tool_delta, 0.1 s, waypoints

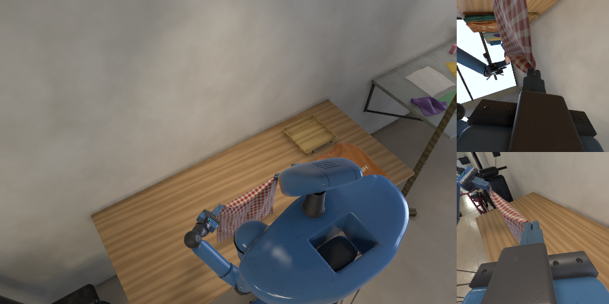R 192 1548 1127, -97 24 3, 2 -5 100, 2. L -90 1547 953, 49 24 84, -77 -33 54, 2. Base. Camera 2741, -2 77 64, 100 3 0

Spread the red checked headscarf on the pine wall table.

R500500501500500500503 L501500501500500500503 B501500500
